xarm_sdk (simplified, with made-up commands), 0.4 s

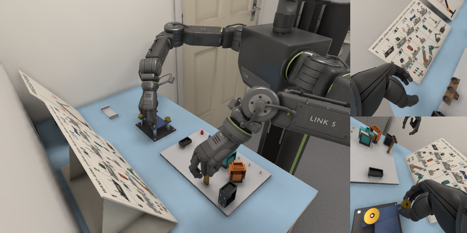R 539 -14 73, 0 0 -100, 39 92 0, 17, tips 13 25 105, 20 54 105, 6 54 105, -9 36 47, -18 35 43. L 473 339 150, 0 0 -100, -100 0 0, 32, tips 13 -17 105, 20 -62 105, 5 -62 105, -9 -34 56, -18 -33 50. Base. Camera 634 656 557, -21 -79 -57, -96 29 -4
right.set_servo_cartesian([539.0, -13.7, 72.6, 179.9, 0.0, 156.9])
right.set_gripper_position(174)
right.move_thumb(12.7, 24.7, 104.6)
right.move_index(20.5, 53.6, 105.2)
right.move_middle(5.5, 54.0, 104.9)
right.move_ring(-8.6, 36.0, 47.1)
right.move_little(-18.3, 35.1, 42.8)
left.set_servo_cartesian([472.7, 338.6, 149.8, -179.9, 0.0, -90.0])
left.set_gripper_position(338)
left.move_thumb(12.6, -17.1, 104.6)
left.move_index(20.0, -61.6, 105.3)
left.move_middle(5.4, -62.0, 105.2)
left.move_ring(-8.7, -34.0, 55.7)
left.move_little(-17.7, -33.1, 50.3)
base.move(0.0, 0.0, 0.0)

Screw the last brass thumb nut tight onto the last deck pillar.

right.set_servo_cartesian([538.7, -15.1, 70.0, 180.1, -0.5, 157.4])
right.set_gripper_position(13)
right.move_thumb(13.8, 38.3, 100.8)
right.move_index(19.1, 46.5, 103.0)
right.move_middle(4.5, 47.5, 102.8)
right.move_ring(-8.9, 35.4, 46.9)
right.move_little(-18.0, 35.1, 42.7)
left.set_servo_cartesian([472.7, 338.7, 149.7, -179.9, 0.0, -90.0])
left.set_gripper_position(341)
left.move_thumb(12.7, -17.3, 104.6)
left.move_index(20.1, -61.4, 105.3)
left.move_middle(5.5, -62.1, 105.2)
left.move_ring(-8.7, -34.0, 55.6)
left.move_little(-17.4, -33.1, 50.4)
